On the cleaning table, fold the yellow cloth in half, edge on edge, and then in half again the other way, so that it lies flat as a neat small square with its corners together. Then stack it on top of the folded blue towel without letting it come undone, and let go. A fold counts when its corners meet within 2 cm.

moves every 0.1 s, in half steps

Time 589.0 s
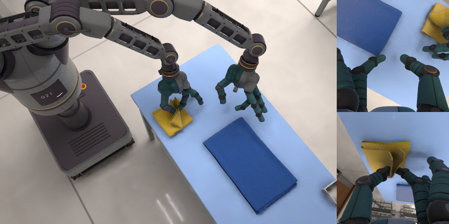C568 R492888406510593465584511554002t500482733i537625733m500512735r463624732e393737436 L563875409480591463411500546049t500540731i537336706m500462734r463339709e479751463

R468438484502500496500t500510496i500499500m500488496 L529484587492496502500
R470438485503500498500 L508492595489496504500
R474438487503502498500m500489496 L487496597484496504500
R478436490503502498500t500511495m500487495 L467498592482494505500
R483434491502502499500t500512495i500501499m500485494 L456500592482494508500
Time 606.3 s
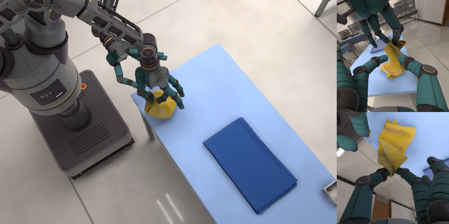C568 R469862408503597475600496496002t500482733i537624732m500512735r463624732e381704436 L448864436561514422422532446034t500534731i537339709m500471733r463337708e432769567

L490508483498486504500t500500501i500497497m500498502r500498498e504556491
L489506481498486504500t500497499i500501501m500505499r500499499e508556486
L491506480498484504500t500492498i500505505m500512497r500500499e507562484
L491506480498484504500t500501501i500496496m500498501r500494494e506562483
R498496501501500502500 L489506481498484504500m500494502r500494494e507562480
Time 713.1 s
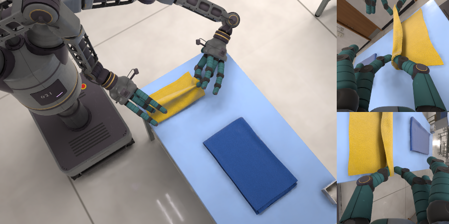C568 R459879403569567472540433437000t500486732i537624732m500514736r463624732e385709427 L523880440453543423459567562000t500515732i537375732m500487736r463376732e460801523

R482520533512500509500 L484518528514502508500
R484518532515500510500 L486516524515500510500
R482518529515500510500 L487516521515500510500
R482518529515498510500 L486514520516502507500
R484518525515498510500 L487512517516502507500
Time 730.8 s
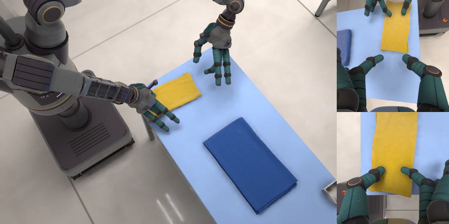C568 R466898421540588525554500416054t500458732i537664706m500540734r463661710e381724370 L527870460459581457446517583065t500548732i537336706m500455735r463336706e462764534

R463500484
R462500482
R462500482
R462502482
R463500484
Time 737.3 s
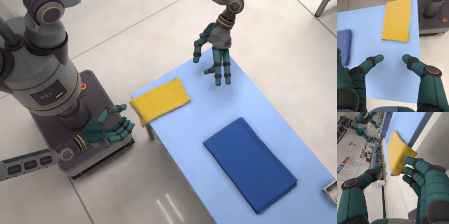C568 R425892399574526562505590456076t500444732i537548735m500548734r463549735e270812309 L527870460459581457446517583065t500548732i537336706m500455735r463336706e462765534

R487520498527516499500t500510498i500493499m500493499r500493499
R491524500527516499500t500501500i500500499m500499500r500499500
R495530503527516499500t500509498i500498499m500498499r500497499
R496532505525514500500t500500501i500504500m500504500r500503500
R498536504525516500500
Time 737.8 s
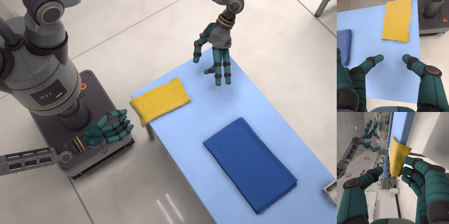C568 R424900398583509555501598482066t500451731i537546734m500546734r463545734e259833323 L527870460459581457446517583065t500548732i537336706m500455735r463336706e462765534

R499536505525516500500m500503501
R498532508522514499500
R499524505519512501500
R499518503514510501500
R498510501507506500500
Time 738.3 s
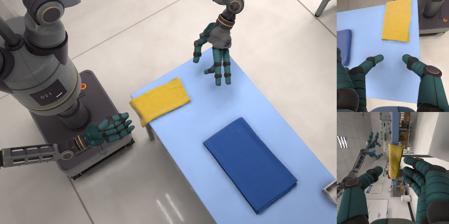C568 R424907399588500547501600499070t500450732i537547734m500548735r463547734e254848338 L527870460460581457446517583065t500548732i537336706m500455735r463336706e462765534

hold
hold
R499498503
R508500509
R518504515
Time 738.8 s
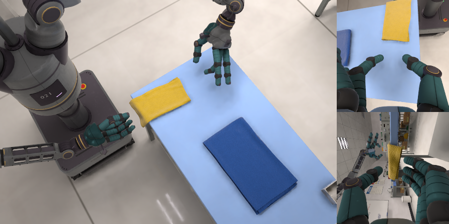C568 R426908401589499546501600500070t500450732i537548734m500548735r463547734e254849339 L527870460459581458446517583065t500548732i537336706m500455735r463336706e462765533

R528504521e542504492
R533504522e561492477
R535502521e564486475
R533498518e559486478
R531496519e557486479
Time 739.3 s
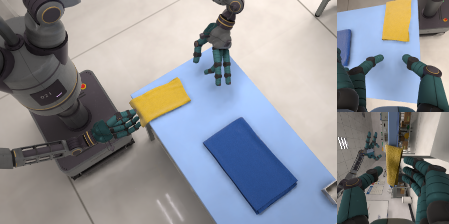C568 R434910405588499547501600500070t500450732i537548734m500548735r463547734e269848335 L528870460460581458446517583065t500548732i537336706m500455735r463336706e462764533

R531496519e555488483
R528494516e548490487
R521490513e536492491
R511486507e518494495
R502482503t500503500i500498501m500497500r500498501e505496497
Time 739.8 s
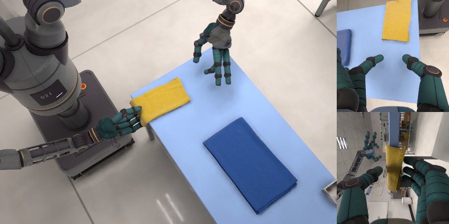C568 R441908409588500547500600500070t500450732i537548734m500548735r463547734e279845332 L528870460460581458446517583065t500548732i537336706m500455735r463336706e462765534

R496486500i500500501m500499499r500499500
R491490496t500506499i500498500m500497500r500497500
R488492495t500504500i500496500m500496500r500496500
R487492494502500499500t500503499i500498499m500499500r500498499
R485492495t500506498i500495499m500497499r500496499
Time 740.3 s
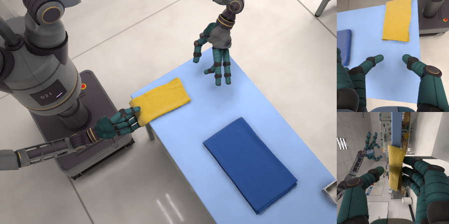C568 R439907409589500546500600500061t500455732i537544735m500544734r463543734e277844331 L527870460459581457446517583065t500548732i537336706m500455735r463336706e462765534

R485492495t500504500i500496500m500496500r500496500
R486490496t500503501i500496501
R488490495t500502502i500494501m500494501r500495501
R488488495t500503501i500495500
R491488496t500505500i500494500m500493500r500495500
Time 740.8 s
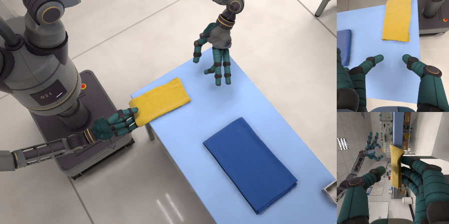C568 R436905407589500546500600500050t500460732i537538735m500538735r463538735e274842329 L527870460459581457446516583065t500548732i537336706m500455735r463336706e462765534

R492488498t500506500i500494500r500495500
R495490499t500506500i500495500m500495500r500495500
R496492500t500505500i500494500m500495500r500495500
Rt500505500i500494500m500495500r500495500
Rt500505500i500494500m500495500r500495500
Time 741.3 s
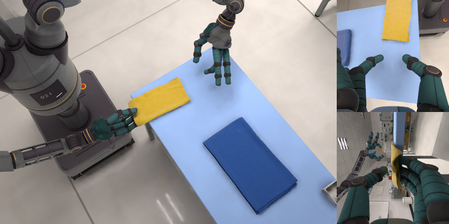C568 R435903406589500546500600500033t500468732i537528735m500529735r463530735e272841328 L527870460459581458446517583065t500548732i537336706m500455735r463336706e462765534

R497496499t500505500i500494500m500495500r500495500
Rt500501500i500499500m500499500r500499500
Rt500504498i500497499m500498499r500498499
Rt500502500i500499500m500498500r500498500
Rt500504499i500497499
Rt500507498i500496499m500496499r500496499
Rt500512496i500493498m500494498r500494498
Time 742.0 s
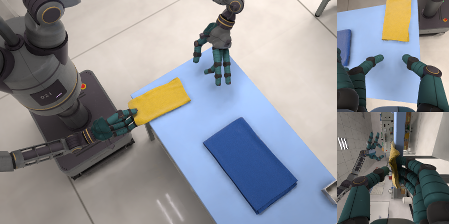C568 R435903406589500546500600501021t500475731i537523734m500524734r463525734e273841328 L527870460459581458446517583065t500548732i537336706m500455735r463336706e462765534

Rt500499500i500501500m500499500r500499500
R498498501t500500501i500499500m500499500r500499500
R498502501t500503500i500498500m500497500r500497500
R497504502t500509498i500495499m500495499r500495499
R497502502t500509497i500495499m500495499r500495499
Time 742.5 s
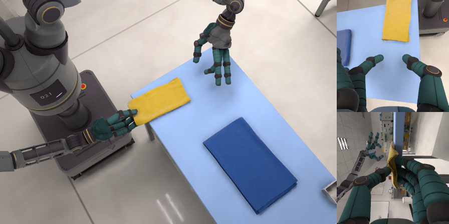C568 R435904406589499546500600501009t500482729i537518733m500519733r463519733e273841328 L527870460459581458446517583065t500548732i537336706m500455735r463336706e462765534

R498502501t500507498i500495499m500496499r500495499
R497502499t500505498i500496499m500496499
R497500499r500497499
Rt500505499i500498500m500495500r500498500
Rm500495499
Rt500505498i500498500r500498500
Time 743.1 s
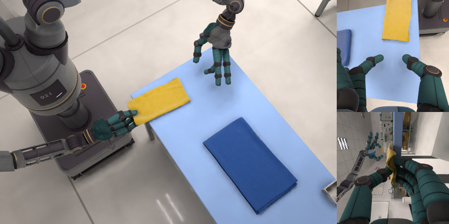C568 R435905406589500546500600501003t500486729i537512732m500518734r463513732e273842329 L527870460459581458446517583065t500548732i537336706m500455735r463336706e462765534

Rt500506498i500498500m500494499r500498500
Ri500498500r500498500
Ri500498500m500493498
Rt500507498r500498500
Ri500498500
Rm500492498
Rt500508497i500498500r500498500
hold
Ri500498499m500491497
Rm500490497
Rt500509496r500499499
Ri500499500
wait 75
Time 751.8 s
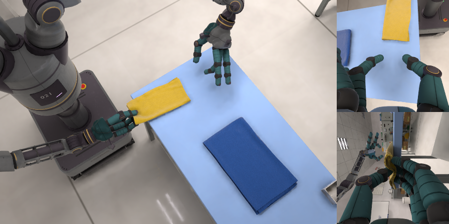C568 R435905406589500546500600501002t500487730i537508732m500518735r463509732e273842329 L527870460459581458446517583065t500548732i537336706m500455735r463336706e462765534

R498488501498500504500
R498478501494500510500
R497470499493500516500
R496464498489500518500
R495462499489500518500
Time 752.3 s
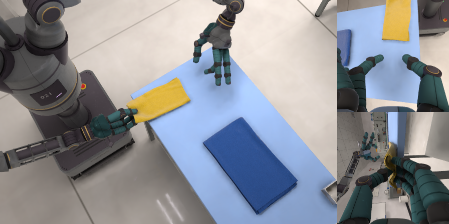C568 R435901406588511546490599495002t500487730i537508732m500518735r463509732e268838326 L527870460459581457446516583065t500548732i537336706m500455735r463336706e462765534

R496462500490500519500
R496462500492500518500t500508497
R498462501491498517500
R498466501491498517500
R501466502491500517500i500499500
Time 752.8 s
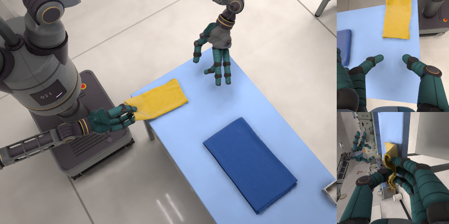C568 R434892406583534544470594485002t500488730i537508732m500518735r463509732e261836325 L527870460459581457446517583065t500548732i537336706m500455735r463336706e462765533

R501466502489500518500
R501466502489500518500e523494492
R502468503491500517500r500499500e541476474
R502468503491500517500m500489496e554460462
R502468503492500518500e565446456
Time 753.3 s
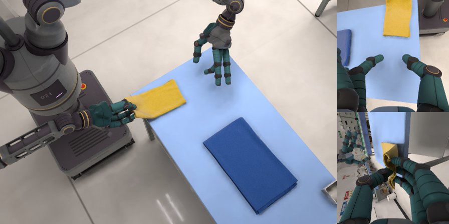C568 R435884406576551540454586476002t500488730i537507732m500519736r463508732e268832321 L527870460459581458446517583065t500548732i537336706m500455735r463336706e462765534

R504466502490500519500e573432451
R505468504489500518500t500508497e582420451
R505468504489500518500
R505468504489500518500m500488496
R505468504490498519500i500499500r500499500
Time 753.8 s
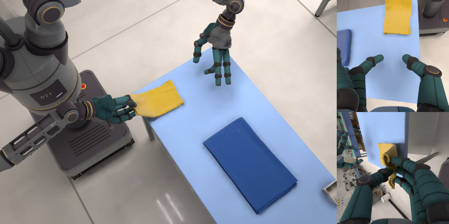C568 R436877407566568534440574469002t500489730i537507732m500519736r463508732e287814311 L527870460459581458446516583065t500548732i537336706m500455735r463336706e462765534

R505470504490498519500
R505472504490500519500
R505472504490500519500e580444496
R506472506490500519500t500508497r500499500
R506472506490500519500i500499500
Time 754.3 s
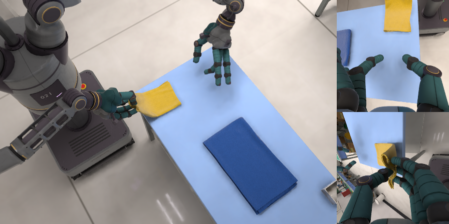C568 R437871407552581527428559463002t500489730i537507732m500519736r463507732e307798307 L527870460460581458446516583065t500548732i537336706m500455735r463336706e462764534

R507474505490500519500
R507474505489498518500m500486496
R508474507488498519500r500499500e582446518
R514478508489500520500i500499499m500486495
R520484511490500519500t500508496
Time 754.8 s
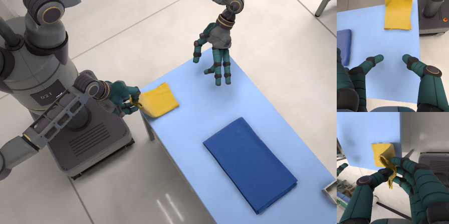C568 R439866408536591519419541458002t500489730i537506732m500519737r463507732e327782311 L527870460460581458446517583065t500548732i537336706m500455735r463336706e462764534

R528488516490500519500i500499500m500486495r500499500
R531492519490500519500i500499500
R534492520488500519500e591472554
R534494520489500518500
R535496521489502518500
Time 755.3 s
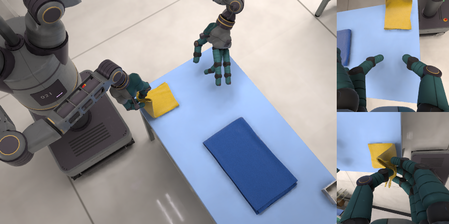C568 R448865413518598511413521455001t500489730i537505732m500519737r463506732e350773323 L528870460460581458446517583065t500548732i537336706m500455735r463336706e462764534

R534496520488502516500t500508497
R529494518489500513500
R521494513493500508500
R510496506495500503500
hold
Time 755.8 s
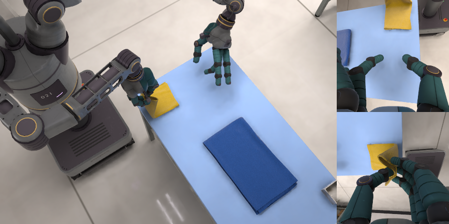C568 R454865416507600504412508454001t500490730i537505732m500520737r463506732e365768336 L528870460460581458446517583065t500548732i537336706m500455735r463336706e462764534

hold
hold
R498496501501500497500
R498496501
hold
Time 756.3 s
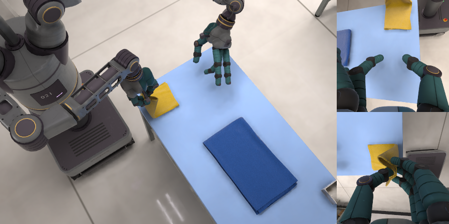C568 R454865416508600504412509454001t500490730i537505732m500520737r463506732e364768335 L527870460459581457446517583065t500548732i537336706m500455735r463336706e462764534

hold
hold
R509502508499500503500
R523506517499500505500e538512543
R534512524497498506500
R538514527496498505500
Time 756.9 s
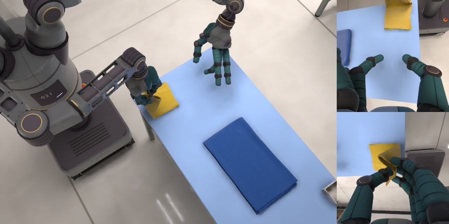C568 R457867418505600504412506454001t500490730i537505732m500520737r463506732e370769342 L527870460460581458446517583065t500548732i537336706m500455735r463335706e462764534

R539516524494498506500
R536518523496498505500
R533524522495500503500
R532526519494500501500
R527532519497498502500
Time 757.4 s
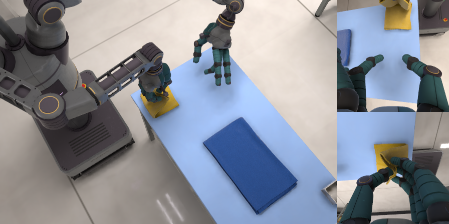C568 R468874425497600500412497452001t500490730i537505732m500520737r463506732e381770358 L527870460460581458446517583065t500548732i537336706m500455735r463335706e462764534

R526534517497498502500t500508497e525526555
R522532515496498500500e524526553
R519524512495498499500
R509514508i500499500m500485494r500499500
hold
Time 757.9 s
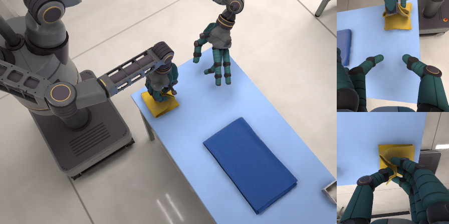C568 R474882428493600497413492451001t500490730i537505732m500520737r463506732e387775370 L528870460460581457446517583065t500548732i537336706m500455735r463335706e462764534

hold
R497496499501500497500t500508496m500484494
hold
hold
hold
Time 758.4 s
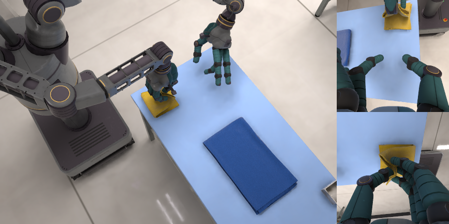C568 R474882428494600497413494451001t500490730i537504732m500520737r463505732e386775369 L528870460459581457446517583065t500548732i537336706m500455735r463335706e462764534

R496496500
R496498500500502500500
R497500499500506500500
R498504501500508500500
R498504501500508500500
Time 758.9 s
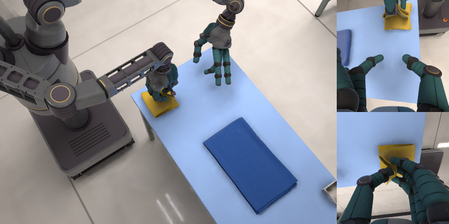C568 R474883428494600497412493454001t500490730i537504732m500520737r463505732e386775369 L527870460459581458446516583065t500548732i537336706m500455735r463335706e462764534

R498504501500508500500
R498504501500508500500
R497504502500508500500
R498506501499508498500
R501508502499508498500
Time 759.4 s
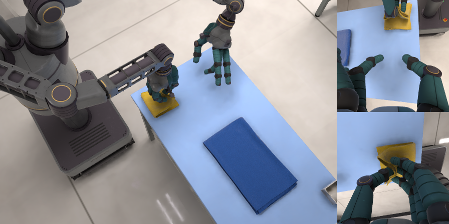C568 R474886428494600497408493461001t500490730i537504732m500520737r463505732e386777370 L527870460459581458446517583065t500548732i537336706m500455735r463335706e462764534

R503514505502508499500
R507516508502508499500e513502527
R507518508499506498500e511496528
R506512506499504498500e509498525
Re507500517
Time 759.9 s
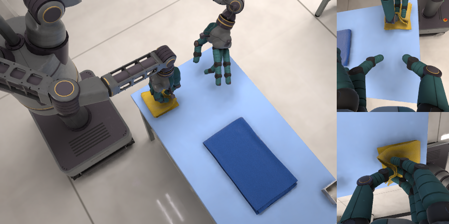C568 R477891430493600498406493467001t500490730i537504732m500520737r463505732e388777375 L528870460460581457446517583065t500548732i537336706m500455735r463335706e462764534

hold
hold
hold
hold
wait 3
R499500503
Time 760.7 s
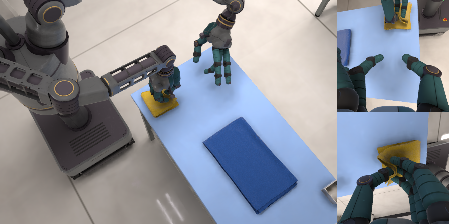C568 R477890430494600498406493467001t500490730i537504732m500520737r463505732e388776374 L527870460459581458446517583065t500548732i537336706m500455735r463335706e462764534

R502504503
R501504502
hold
hold
hold
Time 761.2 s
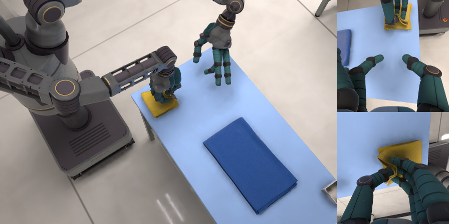C568 R477892430494600498406493467001t500490730i537504732m500520737r463505732e388777375 L528870460459581458446516583065t500548732i537336706m500455735r463335706e462764534

Rt500508497
Rt500502499i500505501m500489496r500504501
Rt500491501i500514502m500498497r500513502
Rt500484502i500519502m500504497r500518502
Rt500483502i500516502m500506498r500515502
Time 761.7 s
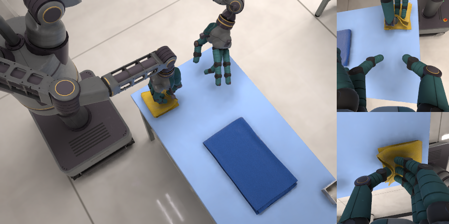C568 R477892430494600498406494467008t500483731i537516733m500519735r463516734e388777375 L527870460459581458446517583065t500548732i537336706m500455735r463335706e462764534

Rt500487501m500506499
Rt500495500m500503500
Rt500499500
Rt500498500i500503500m500503500r500504500
R499494503t500497500i500504500m500504500r500505500
R502492503t500498500i500503500m500502500r500503500
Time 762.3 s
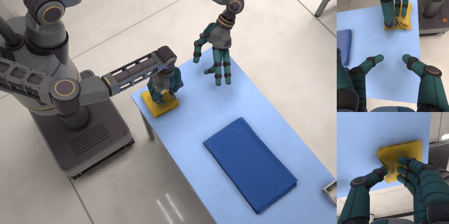C568 R477892430494600498406494467028t500471732i537527735m500527734r463527735e388777376 L527870460459581458446516583065t500548732i537336706m500455735r463335706e462764534

R505490504t500494500i500506500m500506500r500506500
R507490505t500497500i500503500m500502500r500502500
R508490507t500492500i500507500m500507500r500507500
R508490507t500498500i500502500m500502500r500502500
R510490506t500493500i500507500m500507500r500507500
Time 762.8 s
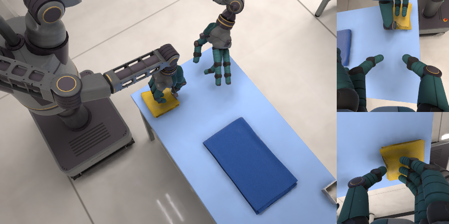C568 R480890432493600498406493467041t500464732i537534735m500533735r463533735e390776379 L527870460459581458446516583065t500548732i537336706m500455735r463335706e462764534

R510488506t500493500i500507500m500507500r500507500
R508486507
R510484506
R507482505
R505476504
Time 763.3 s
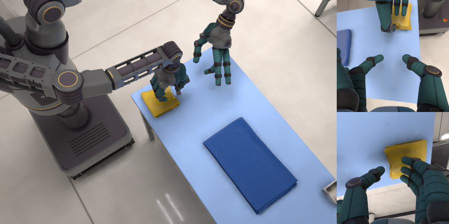C568 R484887433493600498406493467054t500457732i537540735m500540735r463540735e391775383 L528870460459581458446516583065t500548732i537336706m500455735r463335706e462764534

R497468499501496497500
R491462492501492495500
R480460481503488494500
R472460475504486495500
R465466467502486496500
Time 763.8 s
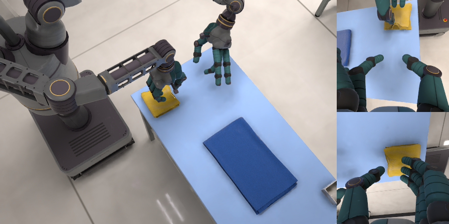C568 R480878429499600499409499458055t500457732i537540735m500540735r463540735e388769372 L527870460459581457446516583065t500548732i537336706m500455735r463335706e462764534

R464474465502486499500
R469482469503488501500
R475486477503492501500
hold
R494494497
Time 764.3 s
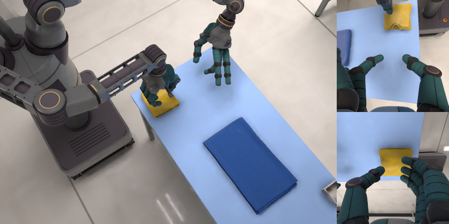C568 R474875423502600501413502451055t500457732i537540735m500540735r463540735e382766359 L527870460459581458446516583065t500548732i537336706m500455735r463335706e462764534

hold
R498496501499500503500
hold
hold
Ri500501500r500501500
R496496500t500489504i500517504m500511503r500518504
